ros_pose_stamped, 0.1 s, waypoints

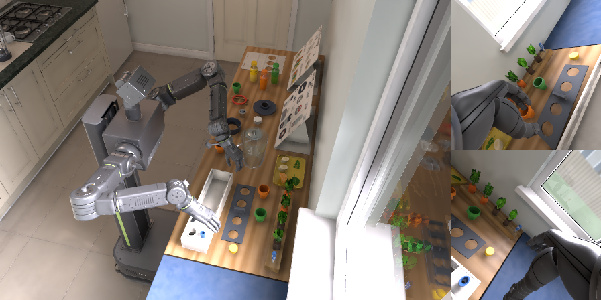R 468 -362 1111, 0 0 -100, 100 0 0, 81, tips 13 -10 103, 18 89 104, 3 90 105, -11 90 102, -24 88 86. L 497 -9 1051, 0 1 -100, -90 44 1, 31, tips 13 -18 105, 20 -62 106, 5 -61 105, -9 -34 56, -18 -32 50. Base. Camera 731 -1112 2306, -17 68 -71, 97 23 0
right_pose: {position: {x: 0.4682, y: -0.3624, z: 1.1114}, orientation: {x: -0.707, y: -0.707, z: 0.000, w: 0.001}}
right_gripper: {position: 0.0806}
right_thumb: {thumb_x: 0.0126, thumb_y: -0.0104, thumb_z: 0.1033}
right_index: {index_x: 0.0177, index_y: 0.0890, index_z: 0.1043}
right_middle: {middle_x: 0.0033, middle_y: 0.0896, middle_z: 0.1053}
right_ring: {ring_x: -0.0105, ring_y: 0.0899, ring_z: 0.1022}
right_little: {little_x: -0.0237, little_y: 0.0878, little_z: 0.0858}
left_pose: {position: {x: 0.4968, y: -0.0093, z: 1.0515}, orientation: {x: -0.530, y: 0.848, z: 0.003, w: 0.000}}
left_gripper: {position: 0.0309}
left_thumb: {thumb_x: 0.0128, thumb_y: -0.0178, thumb_z: 0.1047}
left_index: {index_x: 0.0198, index_y: -0.0616, index_z: 0.1056}
left_middle: {middle_x: 0.0052, middle_y: -0.0609, middle_z: 0.1054}
left_ring: {ring_x: -0.0085, ring_y: -0.0338, ring_z: 0.0559}
left_little: {little_x: -0.0177, little_y: -0.0323, little_z: 0.0503}
base: {forward: 0.0000, left: 0.0000, turn_left: 0.000}

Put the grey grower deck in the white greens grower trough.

right_pose: {position: {x: 0.4678, y: -0.3616, z: 1.1118}, orientation: {x: -0.707, y: -0.707, z: 0.000, w: 0.001}}
left_pose: {position: {x: 0.5074, y: -0.0287, z: 1.0253}, orientation: {x: -0.430, y: 0.903, z: 0.000, w: -0.001}}
left_gripper: {position: 0.0250}
left_thumb: {thumb_x: 0.0128, thumb_y: -0.0206, thumb_z: 0.1046}
left_index: {index_x: 0.0198, index_y: -0.0577, index_z: 0.1057}
left_middle: {middle_x: 0.0052, middle_y: -0.0574, middle_z: 0.1049}
left_ring: {ring_x: -0.0086, ring_y: -0.0339, ring_z: 0.0557}
left_little: {little_x: -0.0178, little_y: -0.0321, little_z: 0.0506}
base: {forward: -0.0004, left: 0.0005, turn_left: 0.001}
